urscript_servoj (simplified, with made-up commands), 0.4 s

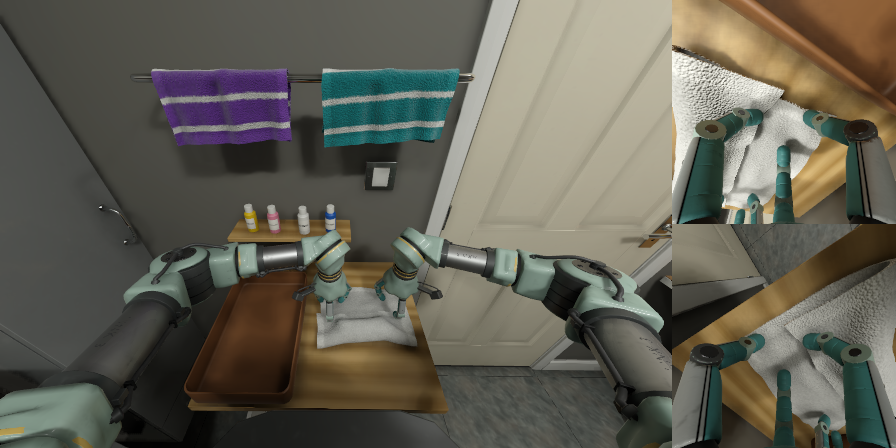R joints 76 36 -90 99 -137 98 95, 524 -172 25, 11 0 -99, -49 87 -5, 51, tips 0 -33 146, 29 16 147, -29 17 147. L joints 76 14 -90 90 -142 103 103, 518 15 24, 11 0 -99, 51 86 6, 52, tips 0 33 146, 30 -18 147, -29 -17 147. Torso joints 396. Base. Head 0 35. Camera 115 -1 598, 82 0 -58, 0 -100 0
right: servoj([1.3347, 0.6254, -1.5655, 1.7251, -2.3996, 1.7034, 1.6612])
right: rq_move(164)
right: set_thumb([0.000, -0.033, 0.146])
right: set_index([0.029, 0.016, 0.147])
right: set_middle([-0.029, 0.017, 0.147])
left: servoj([1.3283, 0.2478, -1.5625, 1.5632, -2.4760, 1.8011, 1.7960])
left: rq_move(162)
left: set_thumb([0.000, 0.033, 0.146])
left: set_index([0.030, -0.018, 0.147])
left: set_middle([-0.029, -0.017, 0.147])
set_torso([0.396])
set_base([0.000, 0.000, 0.0000])
set_head([0.0003, 0.6097])

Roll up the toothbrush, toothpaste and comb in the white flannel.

right: servoj([1.3374, 0.6166, -1.5639, 1.7006, -2.3949, 1.6988, 1.6470])
right: rq_move(165)
right: set_thumb([0.000, -0.034, 0.147])
right: set_index([0.029, 0.016, 0.146])
left: servoj([1.3297, 0.2425, -1.5607, 1.5343, -2.4708, 1.7911, 1.7775])
left: rq_move(165)
left: set_index([0.027, -0.016, 0.146])
set_head([-0.0021, 0.6098])
